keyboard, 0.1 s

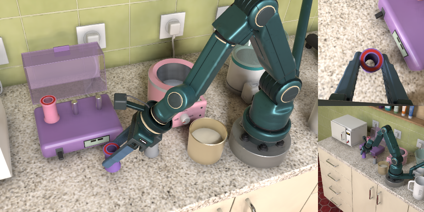R -76 596 490, -60 80 5, 9 0 100, 35. Camera 657, 4 67 74, 100 -6 0

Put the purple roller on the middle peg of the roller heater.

> a2 r10 w3 e1 x15
